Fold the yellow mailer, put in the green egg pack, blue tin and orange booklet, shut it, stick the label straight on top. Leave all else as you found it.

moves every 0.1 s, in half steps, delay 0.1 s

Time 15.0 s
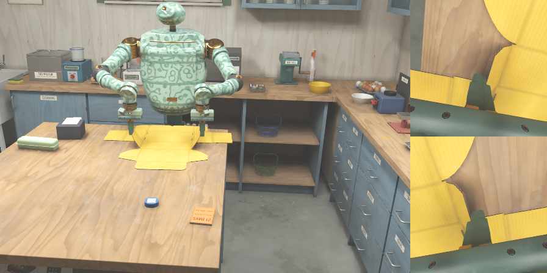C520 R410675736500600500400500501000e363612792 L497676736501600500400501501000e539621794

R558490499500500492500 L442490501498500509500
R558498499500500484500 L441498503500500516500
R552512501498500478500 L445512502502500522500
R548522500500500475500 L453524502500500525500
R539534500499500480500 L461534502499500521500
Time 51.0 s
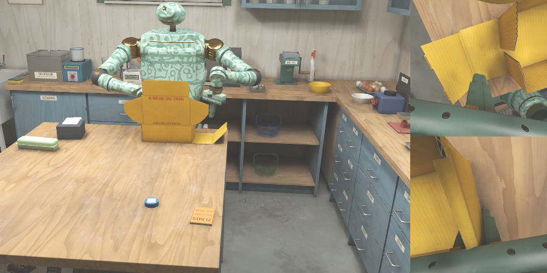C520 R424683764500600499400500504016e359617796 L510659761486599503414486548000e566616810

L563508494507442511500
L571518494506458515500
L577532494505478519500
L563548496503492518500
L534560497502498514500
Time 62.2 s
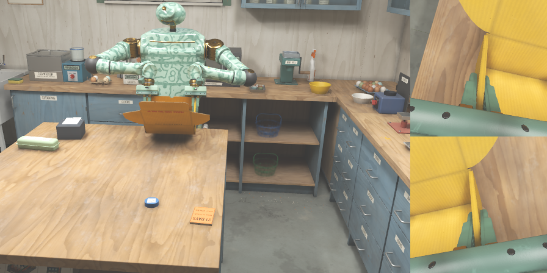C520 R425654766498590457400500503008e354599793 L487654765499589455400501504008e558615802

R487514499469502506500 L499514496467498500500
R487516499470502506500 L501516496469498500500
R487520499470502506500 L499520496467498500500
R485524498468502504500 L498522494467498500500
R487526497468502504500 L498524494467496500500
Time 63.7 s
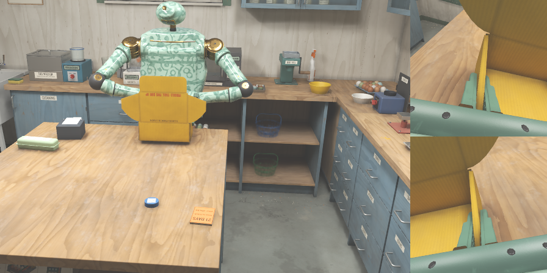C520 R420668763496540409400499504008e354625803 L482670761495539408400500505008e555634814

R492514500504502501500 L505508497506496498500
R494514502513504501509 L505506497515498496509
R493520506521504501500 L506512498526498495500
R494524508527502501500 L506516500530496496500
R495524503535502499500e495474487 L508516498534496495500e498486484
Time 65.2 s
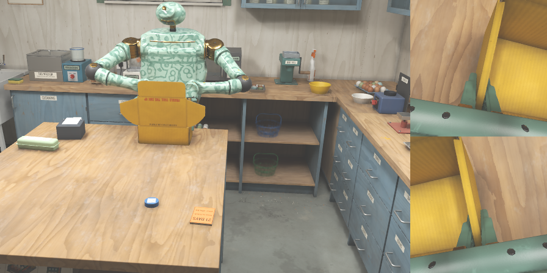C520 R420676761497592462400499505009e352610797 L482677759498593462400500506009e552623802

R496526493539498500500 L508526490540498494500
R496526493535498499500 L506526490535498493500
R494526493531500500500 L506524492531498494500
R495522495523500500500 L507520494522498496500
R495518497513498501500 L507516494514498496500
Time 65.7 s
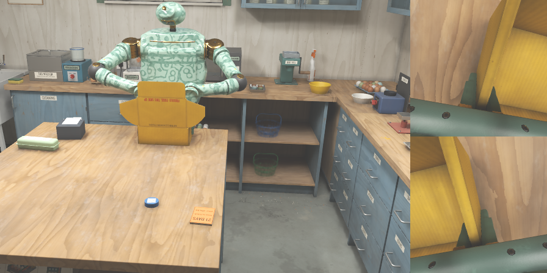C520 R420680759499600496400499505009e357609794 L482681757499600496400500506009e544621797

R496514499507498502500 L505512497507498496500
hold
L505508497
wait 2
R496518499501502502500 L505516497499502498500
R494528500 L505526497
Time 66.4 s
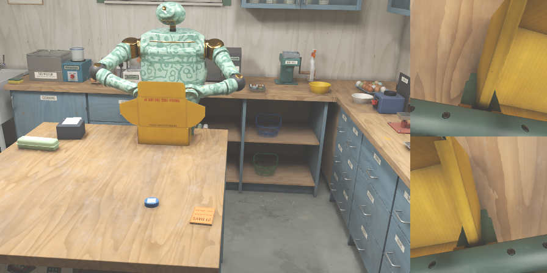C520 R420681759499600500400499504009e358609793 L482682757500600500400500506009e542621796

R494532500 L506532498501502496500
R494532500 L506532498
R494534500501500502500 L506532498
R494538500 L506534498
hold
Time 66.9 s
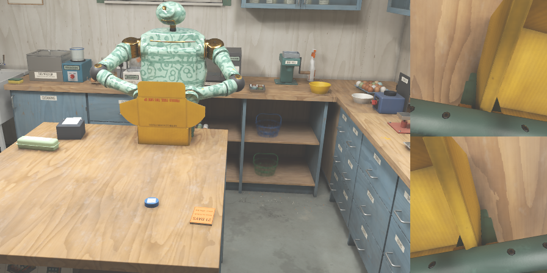C520 R420683759499600499400499506009e359610793 L482684756500600500400500507009e541622796

L506532498
hold
hold
hold
R492534500502500506510 L508532498498500494510
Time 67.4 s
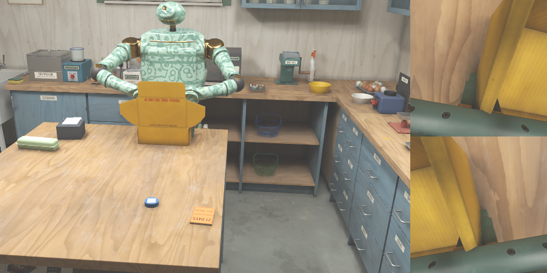C520 R420684759499600499400499506009e359611793 L482684756500600500400500507009e541622796

R490534501502500508507 L510532497500500492507
R492534500501500510500 L510532497499500490500
R492534500501500510500 L505532497497500490500
R496534501 L503532497498500492500
R500534500 L499532498
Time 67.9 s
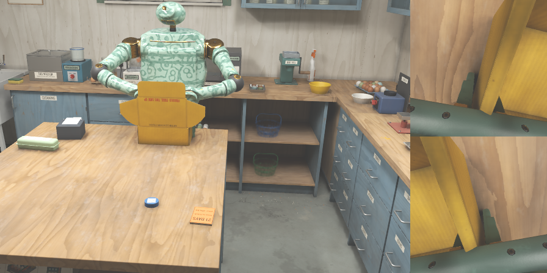C520 R419684759495600500400495506016e360610792 L483685756504600500400504507016e540622795

R500534500501500504500
hold
R500534500
hold
hold
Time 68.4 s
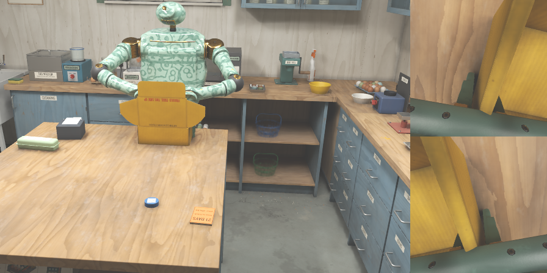C520 R419684759495600500400495506016e360610792 L483685756504600500400504507016e540622795

hold
hold
hold
hold
hold
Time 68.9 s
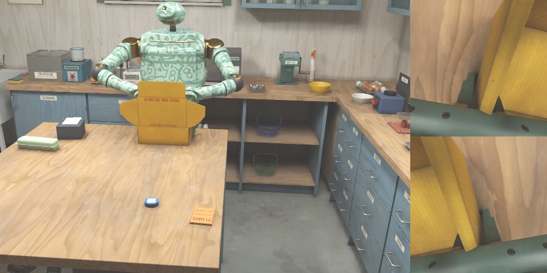C520 R419684759495600500400496506016e360610792 L483685756504600500400504507016e540622795

hold
hold
hold
hold
hold
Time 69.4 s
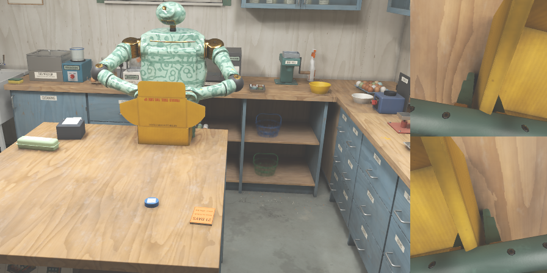C520 R419684759495600500400495506016e360610792 L483685756504600500400504507016e540622795

hold
hold
hold
hold
hold
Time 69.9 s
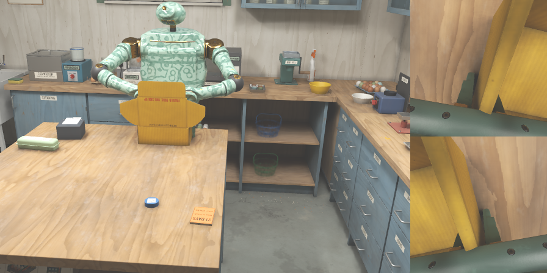C520 R419684759495600500400495506016e361610792 L483685756504600500400504508016e540622795

hold
hold
hold
hold
hold
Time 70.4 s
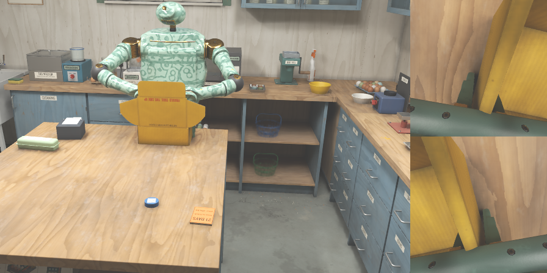C520 R419684759495600500400495506016e361610792 L483685756504600500400504508016e540622795

hold
hold
hold
hold
R494534500501500510504 L503530497499500490504
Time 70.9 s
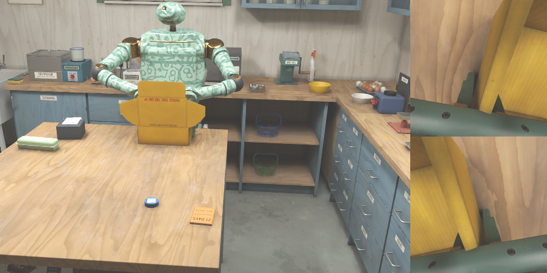C520 R419684759495600500400495506016e361610792 L483685756505600500400505507016e540622795

R490532501502500516512 L508530498498500484512
R488532501503500520500 L512530497497498482500
R488532501503500520509 L512530497497498482509
R488532501503500518500 L514530496497498480500
R488532501503500518503 L512530497499498480503
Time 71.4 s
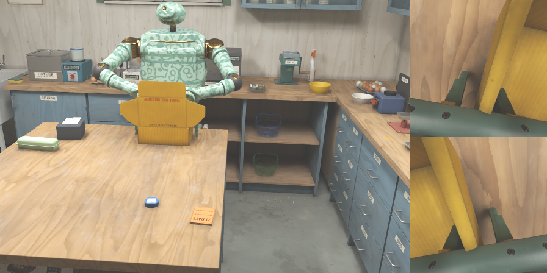C520 R417684759486599500401486506037e363609791 L485685756513599499401513508037e538620794

R490532501502500514500 L510530497
hold
hold
R494534502503500510500 L505532497498500492500
L505532497497500490500
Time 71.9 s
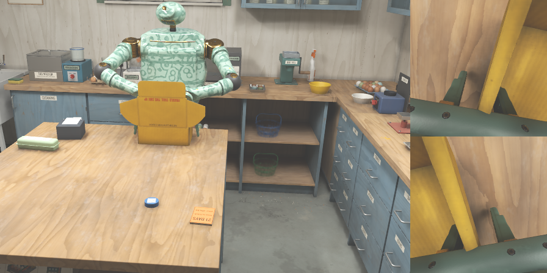C520 R416684759481598501402481506040e365608790 L486685756519598499402519508041e536620793

R496534501503500510497 L503532497497498490500
L504530499497498490497
R494524502502500508500 L506522498498498492497
R490512501 L508510498
R490502501502500506500 L510500497498498494500
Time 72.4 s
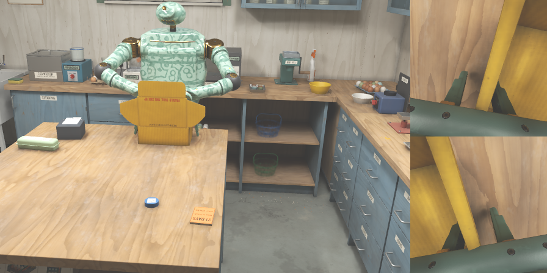C520 R416684759480598501402480506039e366608789 L486684756520598499402520508038e536619792

R490494501501500504513 L510490497499498496513
R490492501 L510488499
R495496503 L506492500
hold
hold
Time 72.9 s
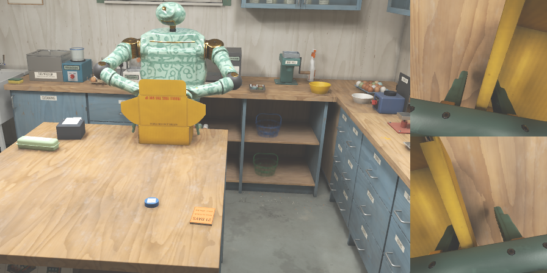C520 R415682759479598501402479506053e365606789 L486682756521598499402521507039e537618792

hold
hold
hold
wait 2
L501502502
R501502502 L500502506
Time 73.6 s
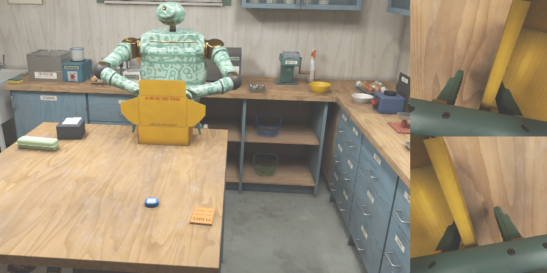C520 R415682759478597501403478506052e365606789 L487682756522598498403522507052e537617792

hold
L501502502
hold
hold
R507484502499500490507 L495482503501502510508
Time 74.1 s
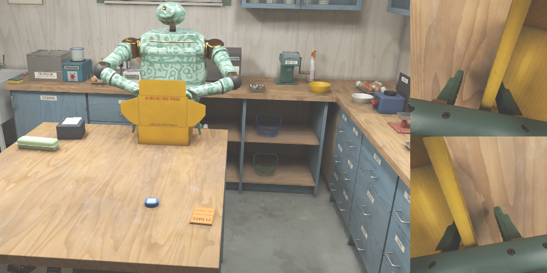C520 R415682759478597501403478506052e365606789 L487682756522598499403522507052e537618792

R514462505499500482512 L489462505501502520512
R518436504498502476500 L485438506502500524500
R519418501497502474500 L483418505502500524500
R512406499499500482500 L486406502503500518500
R500408500498500492540 L499408504501500510480
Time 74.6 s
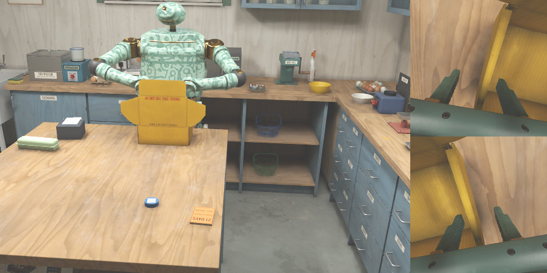C520 R419669760494600500400494507057e357601791 L484670757506600499400506507064e544613793

R461424502491500498534 L534422512491500504500
R421440506482500501500 L570440521482500503500
R402448511478500502500 L586448527480500501500
R400450512476500502500 L590448526477500500500e589482564
R401450507476500502500 L589450524477500500500
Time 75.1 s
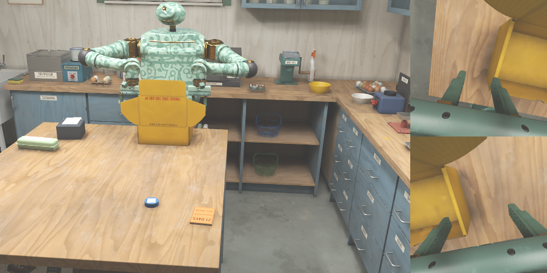C520 R405650760498599488400499507098e342590800 L495650761500599488400501507044e560601799

R400450505476500504500 L591450526478500502500
R399450508476500504500 L591448526478500502500
R399450510476500504500 L583452526479500499500
R399448508476500502500 L552470515487500499500
R405452506478500504500 L518490506
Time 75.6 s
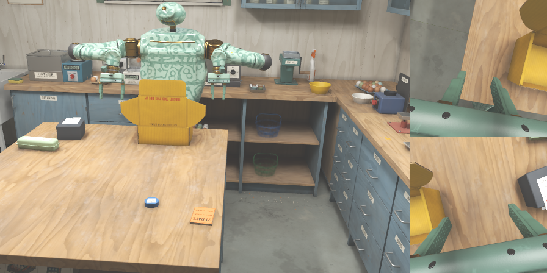C520 R379636762496594466400498507098e322587825 L518636767499594467400501507044e581595822

R441472503488502503500
R480492501496502501500
hold
hold
hold
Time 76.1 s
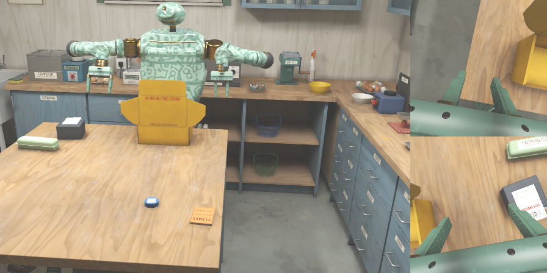C520 R365629763495590456400498507098e317586839 L521635768499594466400501507044e582595824

L500500500
R497476497 L504478501500500500540
R494434493 L509436504500500500540
R491406490500498500500 L512406505500500500540
R487400491 L512396505500500500540
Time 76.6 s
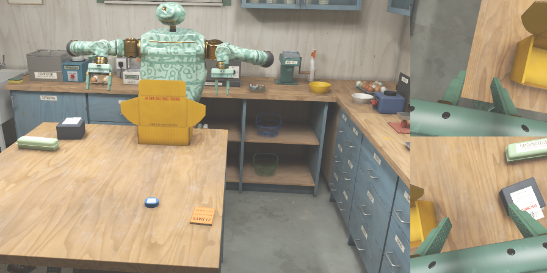C520 R365623762495590456400498507098e317585838 L522629768499594466400501507044e582592824

R487412489502492501500 L514402507500500500540
R486430487505482505500 L523412508498500501513
R484450486510470506500 L537428513496504501500
R484470486512460507500 L551444520494506502500
R484486486513452511500 L565464526492508500500
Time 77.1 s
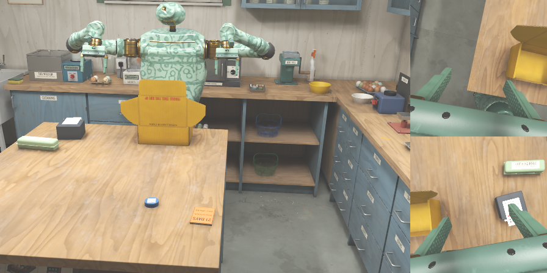C520 R361602759499591460400496493098e319579833 L527604770497593464400501509090e584582827

R481498484516446512500 L580482531490510501500
R479502485518444512500e510492477 L590494534490512503500
R480502487517444510500 L592498536488512503500
R478500487515444511500 L572498529490510503500
R478500485516442512500 L535498514
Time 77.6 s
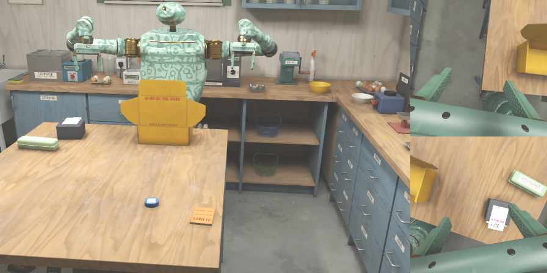C520 R356600755506597475416491446098e321578827 L549599779492589456402500518090e591583855

R477502483516442512500
R477502483518444512500
R476500486518444512500
R476498488516444512500e525480469
R483500490511456510500e518478481 L501500502
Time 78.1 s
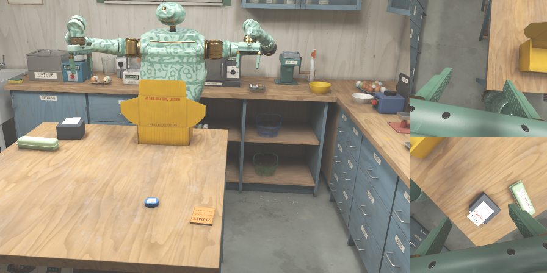C520 R350601751505600493453496412098e327575817 L553599780490588454402500520090e591583861

R490500494505480505500
hold
hold
hold
hold
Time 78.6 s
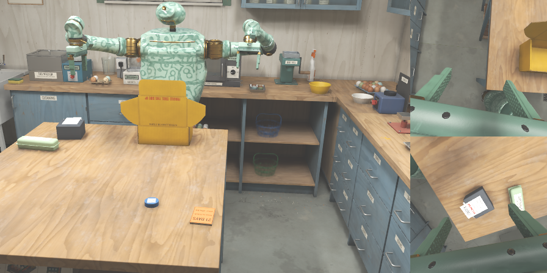C520 R347601749500600500476500403098e330573815 L553599780490588454402500520090e591583861

hold
R500498500 L500498500
R500496500
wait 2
R501500502
hold
B499495502
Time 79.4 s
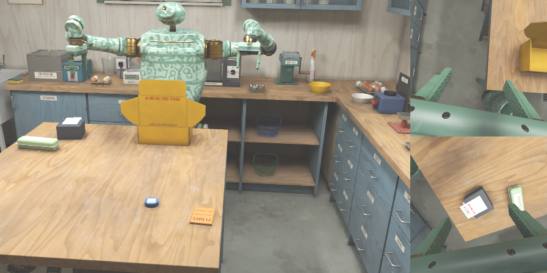C520 R347600749500600500476500403098e330572815 L553598780490588454402500520090e591582861

B497487504
B495477507
B494469510
B493462513
B492457514
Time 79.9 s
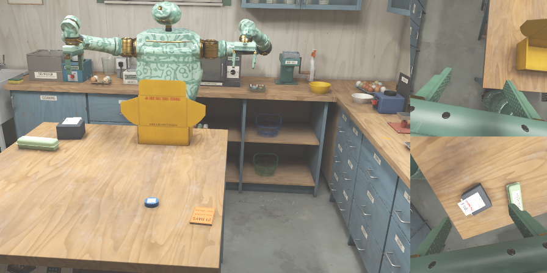C520 R341600749500600500478500402098e322572814 L546599784491588454402500518090e582583865

R500500500500498500500 B491455515
B491455515
L499498502 B491457514
B492461513
B494467511
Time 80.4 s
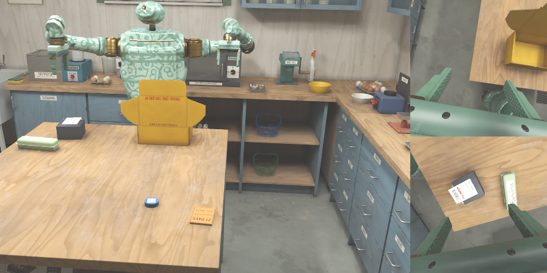C520 R324601748500600500484500401098e302572811 L527598794494588454401500513090e559582877

B495474508
B496483505
B498492503
hold
hold
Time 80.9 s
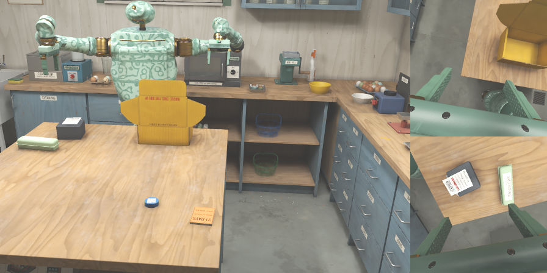C520 R315601747500600500487500401098e291572810 L516598798495588453401500510090e547582882

hold
hold
hold
hold
hold
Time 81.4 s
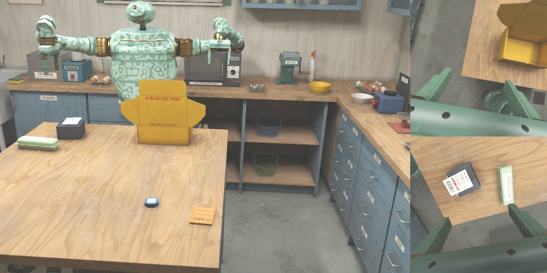C520 R316601746500600500487500401098e292572810 L517598798495588454401500510090e547582882

R500502500 L500502500
R500510500e498506501 L500510500e499506502
R500522500e498516501 L500522500e499514504
R500534500e496526499 L500534500e498520507
R499544498e494534500 L500542500e495518512
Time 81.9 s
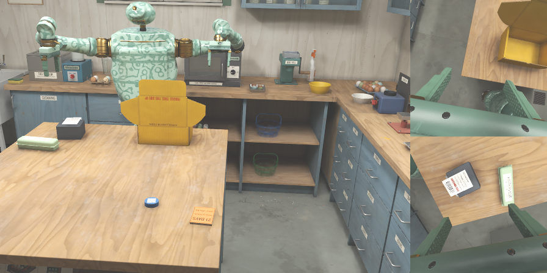C520 R316603746500600500487500401098e291574810 L517601798495588454401500510090e547584883

R500546500e493538498 L500546500e495520512
R498540501e495536497 L500538500e496522507
R500536500502500499500e497534497 L500534500500500500500e495522505
R500540500e497540495 L500542500e495524505
R500540500e495540497 L500540500e494522508
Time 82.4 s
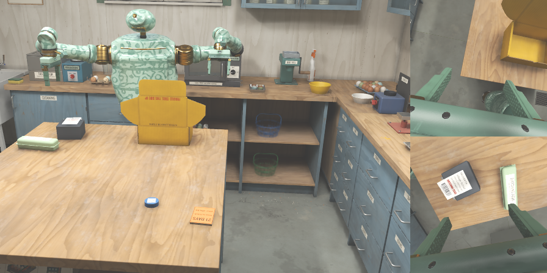C520 R316615746500600501487501401098e290584809 L517612798495589454401500510090e546590886

R500538500e493540498 L501538502e492520510
R501536502e493538498 L499538502e492518510
R501536502e493536498 L498536501501500502500e492516508
R500536500e495536497 L500536500e490514509
R500538500e495540497 L500538500e488514511
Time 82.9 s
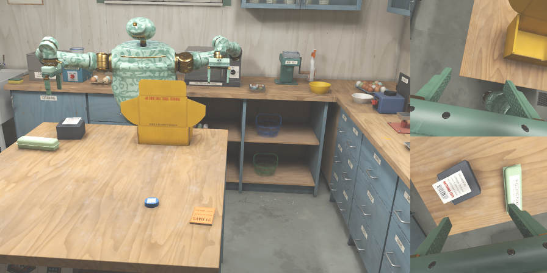C520 R316625746500600501487501401098e288594808 L517622798495589454401500510090e544595888

R500540500e493542498 L501540502e487514512
R501536502e493538498 L501536502e486514510
R501534502e495538497 L501534502e484514510
R498538501e493542496 L501540502e482512511
R498538501e493540498 L499538502e482512511
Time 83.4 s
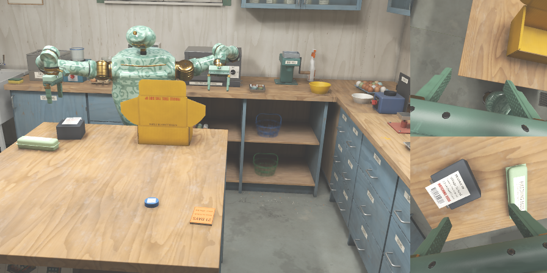C520 R316636746500600501487501401098e287605807 L517634798495589454401499510090e540599891

R501534502e493538498 L499534502e480510509
R501534504e493538498 L499534502e476508510
R501530502e493538498 L501530502e474508511
R501518502498500501500e495530497 L501520502e474506511
R499506504 L501508504e478494510
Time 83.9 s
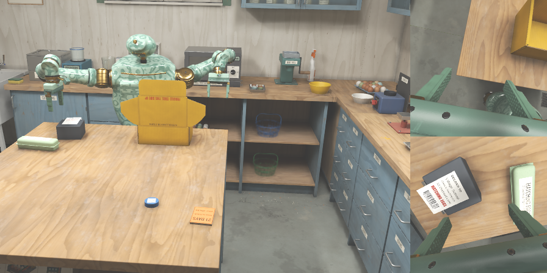C520 R316646746500600501487501401098e285616807 L517643798495589454401499510090e534602894

Le487490507
hold
hold
hold
R480512470 L498500501
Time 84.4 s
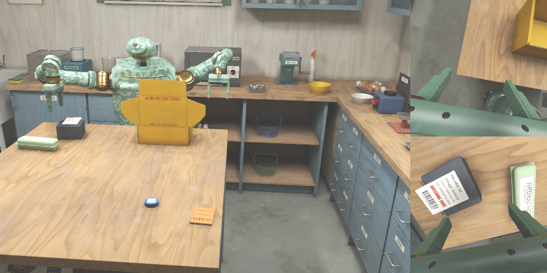C520 R316646747500600500487500401098e284618807 L517644798495589454400499510090e531600895

R458524443500502500500
R449532431
R446532429500502500500
R449532431
R449530431498502501500
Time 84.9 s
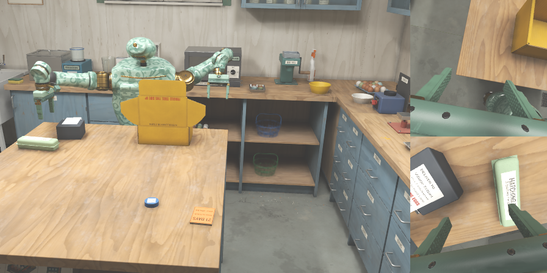C520 R306652733500600501486501401098e289620799 L517644798495589454400499510090e531600895

R448530429498504501500
R452530434
R470520458
hold
hold
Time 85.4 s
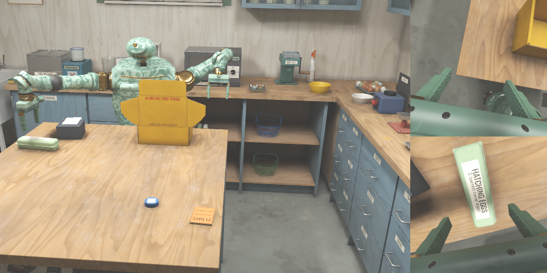C520 R295659717501600502484502401098e301623786 L517644798495589454400499510090e531600895

hold
R514530498
R531560498
R531568498
R522562498
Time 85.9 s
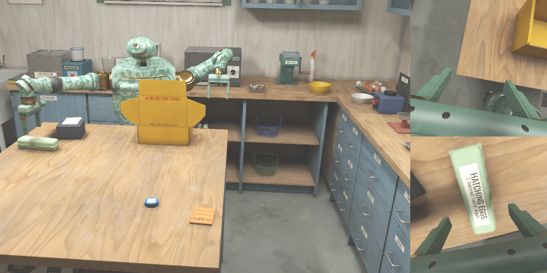C520 R297666716500600501484501401098e300627787 L517644798495589454400499510090e531600895

R513558501
R504554501
R500544500
R500532500
R501516502
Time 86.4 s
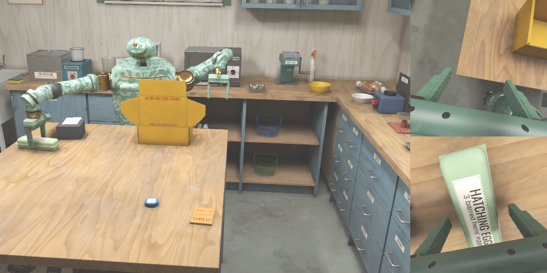C520 R301681715500600501484501401098e298634788 L517644798495589454400499510090e531600895

hold
hold
R500498500500500500463
hold
hold
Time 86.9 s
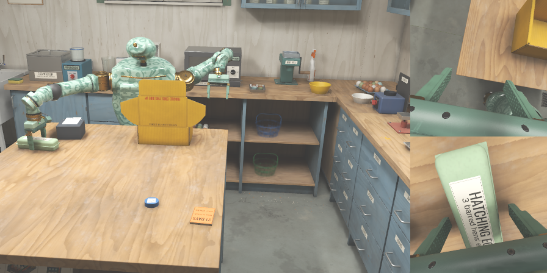C520 R301683715500600501484501401097e298635788 L517644798495589454400499510090e531600895

hold
hold
hold
R501492502
R501482502
R500464500
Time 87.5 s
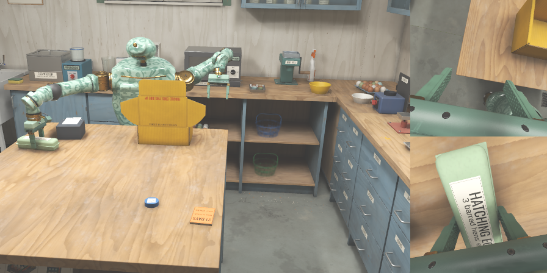C520 R301683715500600501484501401063e298635788 L517644798495589454400499510090e531600895

R501446502
R508418506
R517396510
R527396518
R538412525e498450509
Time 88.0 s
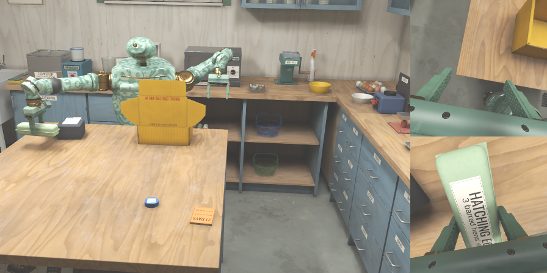C520 R303663717500600500484500401063e299627787 L517644798495589454400499510090e531600895

R554440540e485460521
R571464552500498500500
R586484560
R594496566502496499500
R596500568
